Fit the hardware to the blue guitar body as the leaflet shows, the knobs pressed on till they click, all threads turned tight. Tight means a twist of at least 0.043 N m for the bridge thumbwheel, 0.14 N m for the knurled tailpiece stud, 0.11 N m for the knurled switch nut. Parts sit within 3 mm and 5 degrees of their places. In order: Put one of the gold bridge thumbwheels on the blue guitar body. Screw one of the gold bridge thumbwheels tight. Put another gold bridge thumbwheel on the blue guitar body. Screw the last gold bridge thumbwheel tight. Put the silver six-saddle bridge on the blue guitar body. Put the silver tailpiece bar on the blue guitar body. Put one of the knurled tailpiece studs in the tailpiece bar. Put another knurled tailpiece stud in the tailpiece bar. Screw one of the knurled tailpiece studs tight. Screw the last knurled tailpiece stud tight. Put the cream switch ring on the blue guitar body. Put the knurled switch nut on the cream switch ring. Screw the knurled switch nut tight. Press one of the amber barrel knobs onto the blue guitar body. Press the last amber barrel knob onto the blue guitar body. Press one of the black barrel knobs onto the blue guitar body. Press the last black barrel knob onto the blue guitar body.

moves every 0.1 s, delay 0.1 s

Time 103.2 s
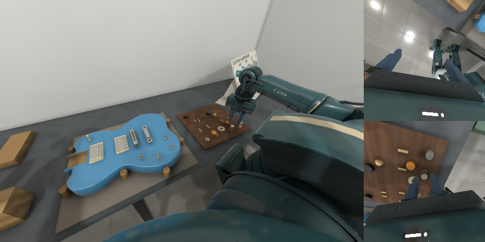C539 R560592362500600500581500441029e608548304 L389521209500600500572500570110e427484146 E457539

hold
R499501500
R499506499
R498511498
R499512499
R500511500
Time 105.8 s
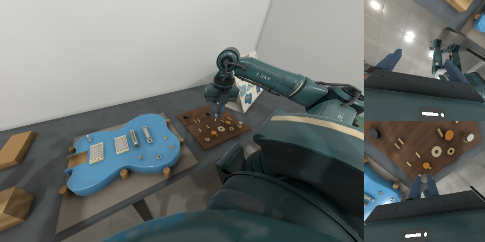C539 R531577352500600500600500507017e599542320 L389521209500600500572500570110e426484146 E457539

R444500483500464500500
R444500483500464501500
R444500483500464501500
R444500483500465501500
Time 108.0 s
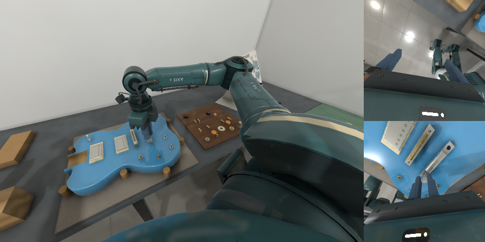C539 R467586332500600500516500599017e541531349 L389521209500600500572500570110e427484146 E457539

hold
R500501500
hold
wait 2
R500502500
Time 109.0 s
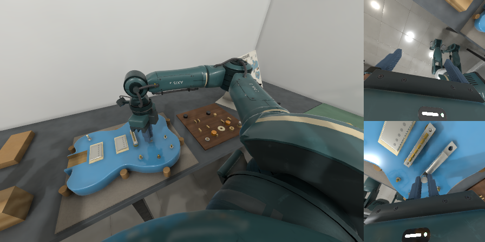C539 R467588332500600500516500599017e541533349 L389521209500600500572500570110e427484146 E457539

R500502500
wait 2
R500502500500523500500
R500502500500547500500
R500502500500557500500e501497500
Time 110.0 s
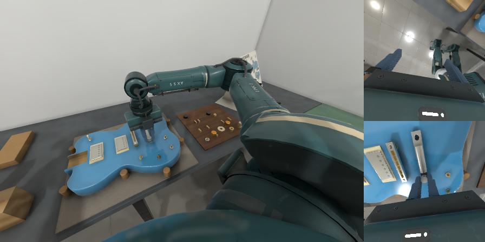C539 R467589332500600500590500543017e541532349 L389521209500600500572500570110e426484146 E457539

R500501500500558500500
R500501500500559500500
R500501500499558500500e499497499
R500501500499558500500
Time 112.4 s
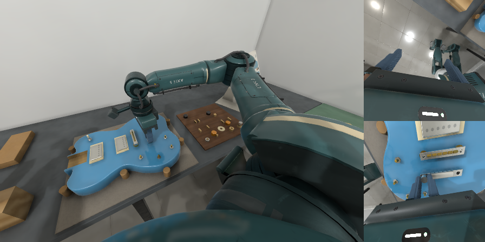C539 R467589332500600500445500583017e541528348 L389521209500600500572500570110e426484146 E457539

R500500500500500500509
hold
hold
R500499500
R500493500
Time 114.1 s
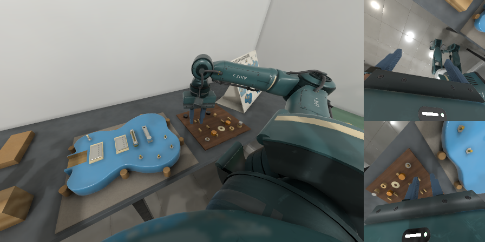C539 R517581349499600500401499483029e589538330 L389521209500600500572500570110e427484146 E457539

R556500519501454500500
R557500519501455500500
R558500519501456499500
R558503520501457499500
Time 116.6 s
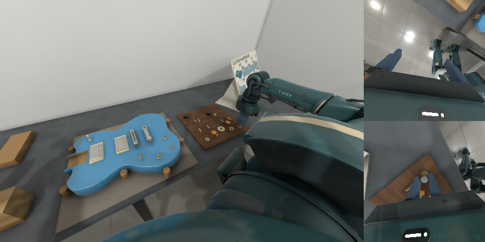C539 R571598368500600500508500400018e609545302 L389521209500600500572500570110e426484146 E457539

hold
hold
R500493500
R500484500500499500500
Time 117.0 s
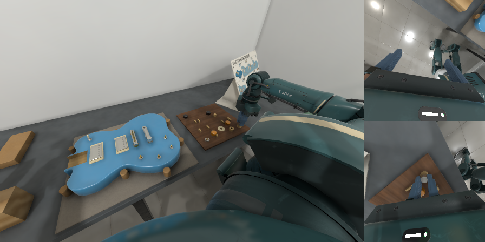C539 R572598368500600500508500400017e609545302 L389521209500600500572500570110e426484146 E457539

R498470499500493500500e498501504
R493458499500486500500e497501507
R478457497500478499500
R462465495500471499500e491489521
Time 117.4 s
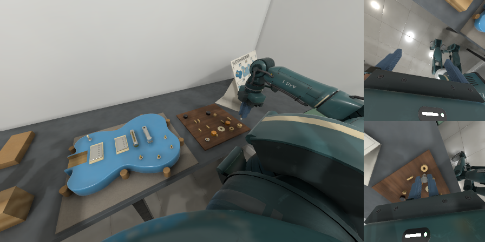C539 R569584368499600501522501402017e608545303 L389521209500600500572500570110e426484146 E457539

R448480493499466499500
R442494492499464500500
R439499492500462501500
R439500492500461501500
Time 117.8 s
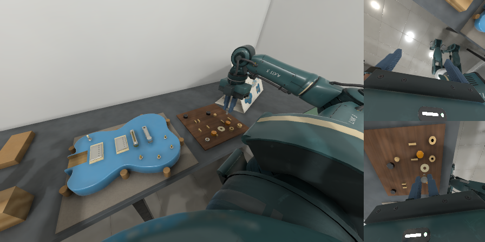C539 R547577364500600500567500426017e602541314 L389521209500600500572500570110e426484146 E457539

R439500491500460500500
R439501491500459500500
R439500492500458501500
R440500492500458501500e459492532 Le500500500
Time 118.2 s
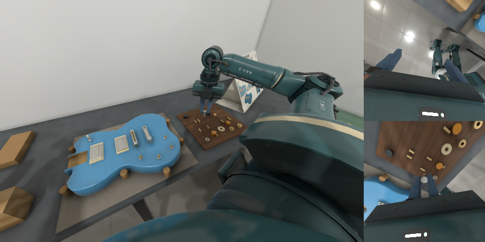C539 R520577360500600500597500478017e590538329 L389521209500600500572500570110e426484146 E457539

R440500492500459500500e454491530
R439499492501460500500e451490527
R439500492500461500500
R439499492500461501500
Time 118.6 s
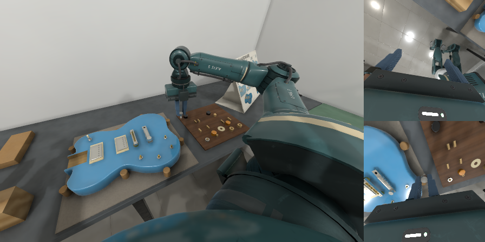C539 R494577356501600500593499538017e570534342 L389521209500600500572500570110e427484146 E457539

R440500491500463501500
R441502492500466501500
R446507493500470500500
R454512494501475500500
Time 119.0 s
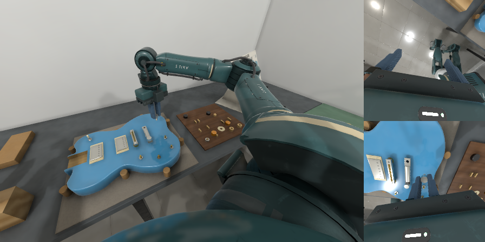C539 R469577353501600499560500580017e546533349 L389521209500600500572500570110e427484146 E457539

R469514496501483501500
R484513498500490501500
R494508499
R499503500500499500500
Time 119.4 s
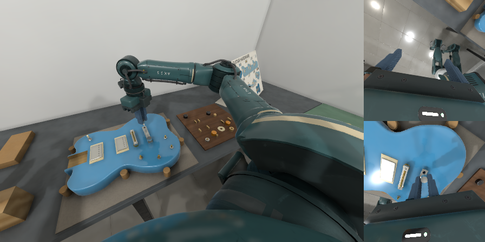C539 R457583351500600500541500591017e532534349 L389521209500600500572500570110e427484146 E457539

hold
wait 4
R501499500
hold
hold
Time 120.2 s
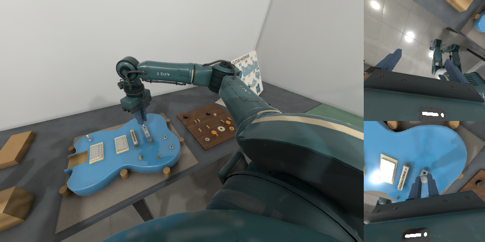C539 R457583351500600500541500591017e532535349 L389521209500600500572500570110e426484146 E457539

hold
R500502500
R499505500
R500508500
R500508500
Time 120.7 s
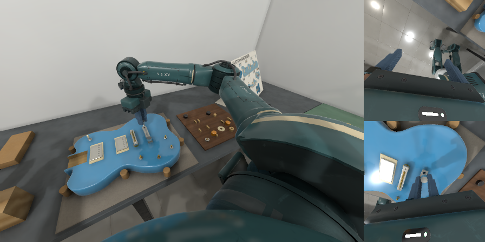C539 R457584351500600500541500591017e532535349 L389521209500600500572500570110e426484146 E457539

R500507500
R499505500
R500503500
hold
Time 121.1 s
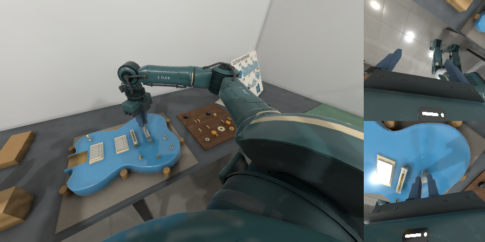C539 R457587351500600500541500591017e532536349 L389521209500600500572500570110e426484146 E457539

hold
hold
R500502500
R500504500
R500505500
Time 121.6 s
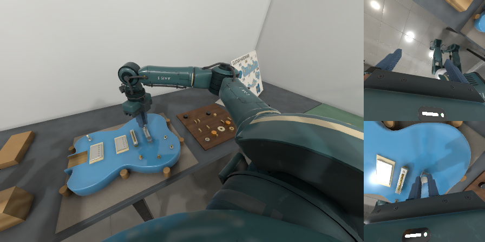C539 R457588351500600500541500591017e532537349 L389521209500600500572500570110e426484146 E457539

R500505500
hold
hold
hold
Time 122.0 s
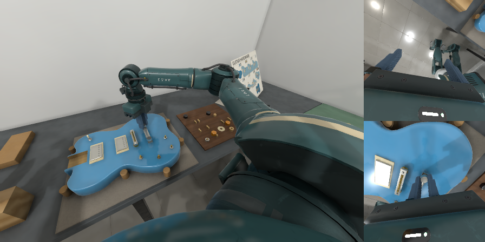C539 R457589351500600500541500591017e532537349 L389521209500600500572500570110e426484146 E457539

R500502500500523500500e500498500
R500502500500547500500
R500502500500557500500
R500502500500558500500
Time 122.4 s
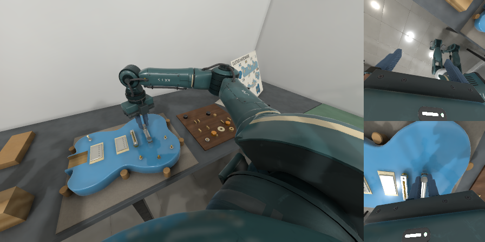C539 R457589351500600500575500566017e532537349 L389522209500600500572500570110e426484146 E457539

R500502500500559500500
R500502500499559500500e501497500 Le500501500
R500502500499558500500
R500502500500558500500
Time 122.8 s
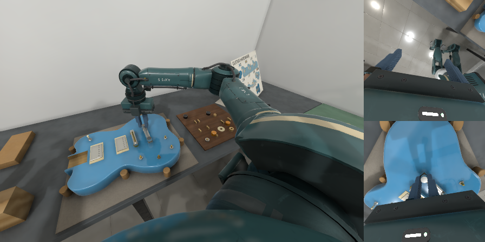C539 R457589351500600500599500486017e532536349 L389522209500600500572500570110e426484146 E457539

R500502500500559500500
R500502500499559500500
R500502500499558500500
R501502500499558500500
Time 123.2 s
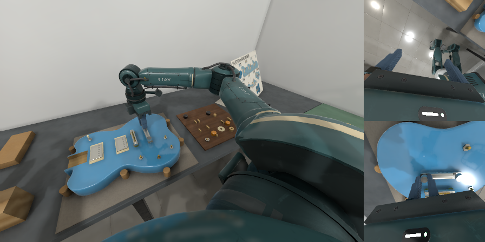C539 R457589351500600500555500416017e533536349 L389521209500600500572500570110e426484146 E457539

R501501500499558500500e499498500
R501501500499558499500
R500501500499558499500
R500501500500558499500
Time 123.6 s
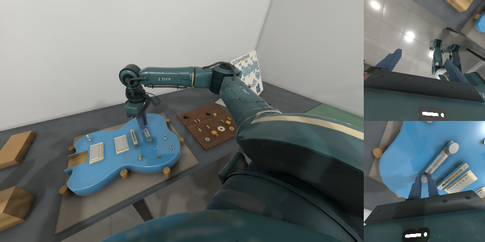C539 R457589351500600500473500404017e533536349 L389521209500600500572500570110e426484146 E457539

R500501500500558500500
R501501500500558500500e500498500
R501501500499558500500
R500501499499558500500
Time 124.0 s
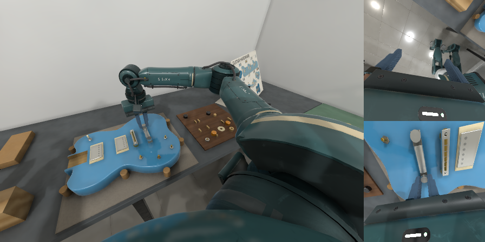C539 R457589351500600500410500457017e533536349 L389521209500600500572500570110e426484146 E457539

R500501499499558500500
R500501499499558500500e499498500
R500501499499558500500
R500501500499558500500
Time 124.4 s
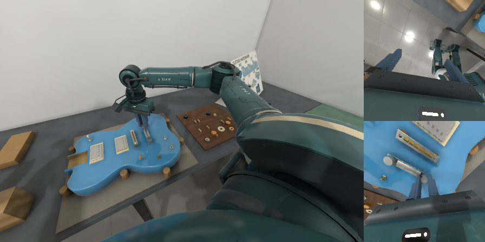C539 R457589351500600500409500540017e533535349 L389522209500600500572500570110e426484146 E457539

R500501500499557500500
R500500500499553500500
R500500500500534499500
R500500500500513499500e499495499
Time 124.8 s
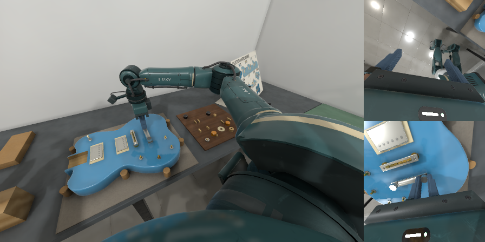C539 R457590351500600500464500593017e533535349 L389522209500600500572500570110e426484146 E457539

Le501501501
Re501499500
hold
hold
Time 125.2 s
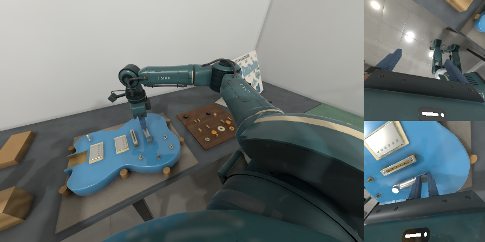C539 R457589351500600500469500595016e532533349 L389521209500600500572500570110e427483146 E457539

R500500500500500500510
R500500500500500500508
hold
hold
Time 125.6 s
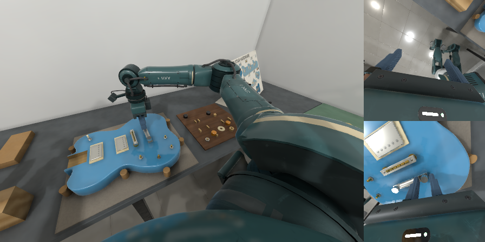C539 R457589351500600500469500595024e532534349 L389521209500600500572500570110e427484146 E457539

R500500500500496500500
R500500500500475500500
R500500500500453500500
R500500500500443501500
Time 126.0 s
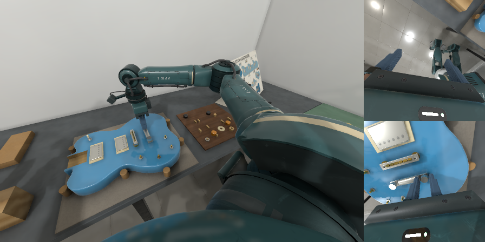C539 R457589351501600500446500584024e532534349 L389521209500600500572500570110e427484146 E457539

R500500500500441501500
R500500500501440500500
R500500500501440500500
R499500499500440500500e500499500
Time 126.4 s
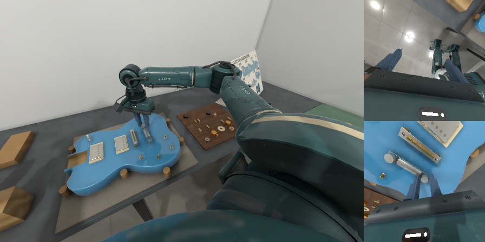C539 R457589351500600500401500513024e533535349 L389521209500600500572500570110e427484146 E457539

R500500500500440500500
R500500500500441500500
R500501500501441500500
R500500500501440501500
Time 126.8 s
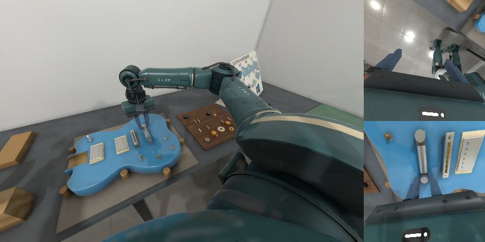C539 R457590351500600500426500432024e533536349 L389522209500600500572500570110e426484146 E457539

R500500500500440500500
R500500500500440500500e499499500
R500500500500441500500
R500500500500441500500
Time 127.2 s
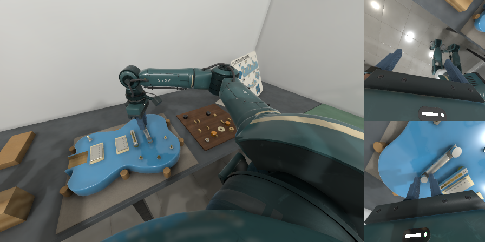C539 R457590351500600500506500400024e533537349 L389522209500600500572500570110e426484146 E457539

R500500500500440500500
R500500500500440500500
R500500500500440500500
R500500500500441501500e501498500 Le500501500
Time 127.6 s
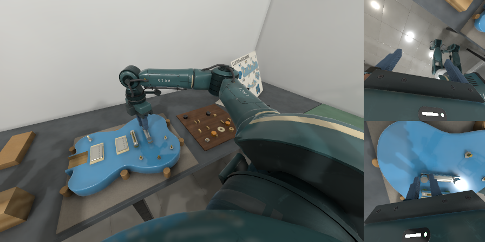C539 R457590351500600500581499441024e532537349 L389522209500600500572500570110e426484146 E457539

R500500500501441501500
R500500500501440500500
R500500500500440500500
R500500500500440500500
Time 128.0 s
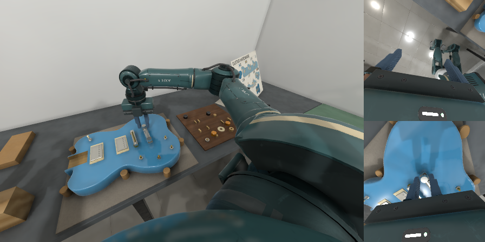C539 R457590351500600500597500525024e533537349 L389522209500600500572500570110e426484146 E457539

R500500500500440500500
R500500500501440500500
R500500500501445500476e500497500 Le500501500
R500500500500465500500
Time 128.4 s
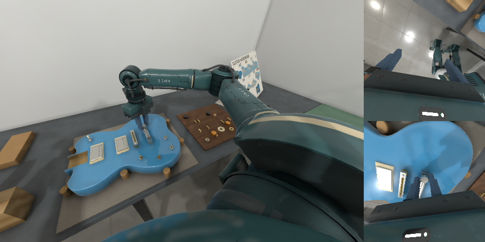C539 R457590351500600500543500590024e532538349 L389522209500600500572500570110e426484146 E457539

R500499500500487500500
hold
R500500500500504500500
R500500500500525500500
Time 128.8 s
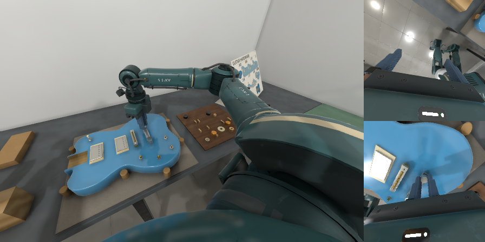C539 R457589351500600500524500597017e533537349 L389522209500600500572500570110e426484146 E457539

R500500500500547500500
R500500500500557500500
R500499500499559500500
R500499500499560500500
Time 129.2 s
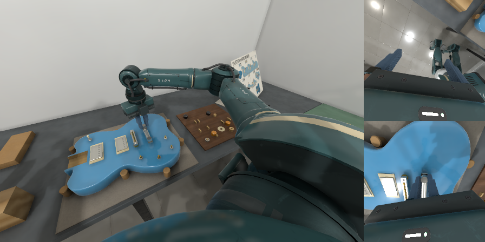C539 R457590351500600500579500561017e533537349 L389522209500600500572500570110e426484146 E457539

R500499500500560500500e500498500
R500499500500560500500
R500499500500560500500
R500499500500560500500e499498500
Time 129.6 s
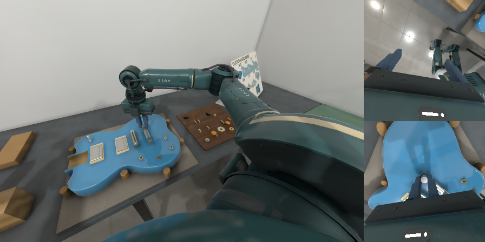C539 R457590351500600500597500478017e533537349 L389522209500600500572500570110e426484146 E457539

R500499500500559500500
R500499500499559500500
R500499500499560500500
R500499500500560500500e501496499
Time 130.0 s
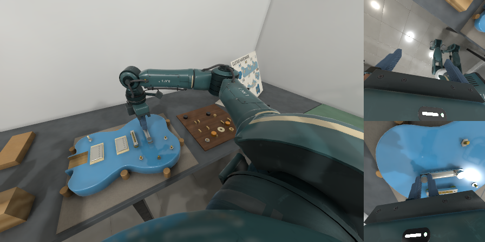C539 R457590351500600500545500411017e533537349 L389522209500600500572500570110e426484145 E457539

R500499500500560500500 Le501502501
R500499500500560500500
R500499500500560500500
R500499500499560500500
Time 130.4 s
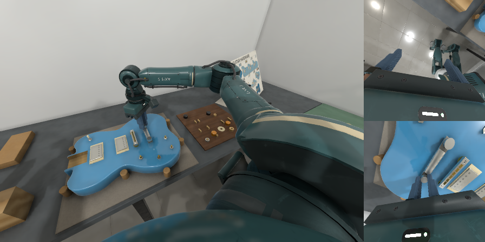C539 R457590351500600500460500408017e533535349 L389521209500600500572500570110e426484146 E457539

R500499499499560500500
R500499499500560500500
R500499499500559500500
R500499499499559500500
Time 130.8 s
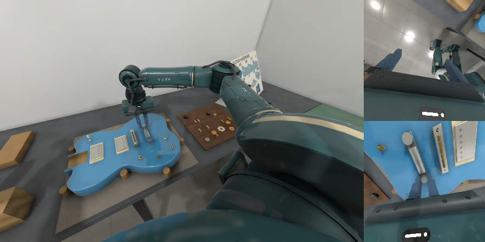C539 R457590351500600501404500473017e533535349 L389521209500600500572500570110e426484146 E457539

R500499499499560500500
R500499499499560500500
R500499499499559500500
R500499499499559500500
